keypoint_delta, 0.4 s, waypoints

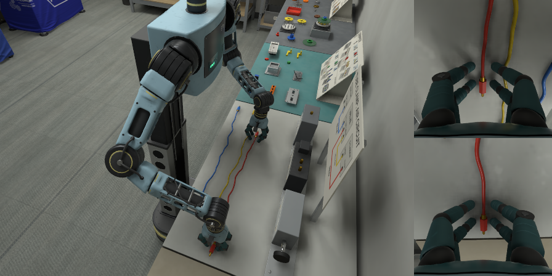R 41 933 391, 1 100 3, 93 0 -37, 25, tips 19 -21 131, 19 20 131, -19 20 131, -19 -21 131. L 253 933 913, -2 100 -3, -93 0 37, 25, tips 19 21 131, 19 -21 131, -19 -21 131, -19 20 131. Base. Camera 949, 1 72 69, 100 -2 0

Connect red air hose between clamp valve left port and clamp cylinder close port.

R500500500512500495489500505t500508500i500494500m500494500r500508500 L500500500514500495486500506t500492500i500509500m500509500r500494500 B500500500
